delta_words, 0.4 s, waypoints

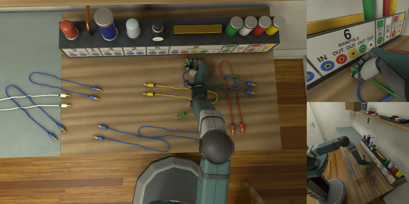R 174 1265 348, -51 61 60, 76 0 65, 3, tips 17 33 124, 16 60 125, 6 44 68. Base. Camera 1276, 1 99 13, 100 -1 0

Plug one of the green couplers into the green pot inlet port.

R right 14 up 37 near 10 tipnear 1 cw 3 tipleft 4 close 3t500514496i502486495m500500495 B500500500
